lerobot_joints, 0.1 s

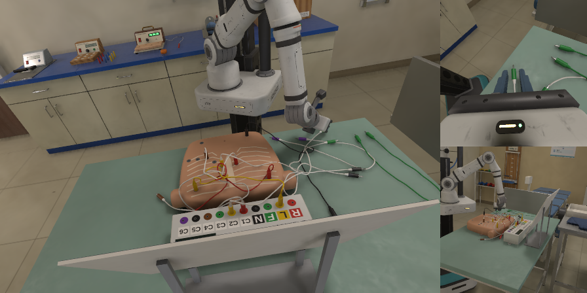R joints -56 48 117 67 54 18, 161 442 814, -70 30 -65, 39 92 0, 24. Torso joints 499. Base. Camera 992 486 1374, -67 -41 -62, -42 90 -14
{"j1.pos": -55.6, "j2.pos": 48.5, "j3.pos": 116.6, "j4.pos": 67.2, "j5.pos": 54.3, "j6.pos": 18.2, "grip.pos": 22, "t1.pos": 499.2, "forward.pos": 0.0, "left.pos": 0.0, "turn_left.pos": 0.0}

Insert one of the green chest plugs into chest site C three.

{"j1.pos": -56.4, "j2.pos": 50.3, "j3.pos": 116.0, "j4.pos": 68.3, "j5.pos": 53.8, "j6.pos": 16.9, "grip.pos": 22, "t1.pos": 499.2, "forward.pos": 0.0, "left.pos": 0.0, "turn_left.pos": 0.0}
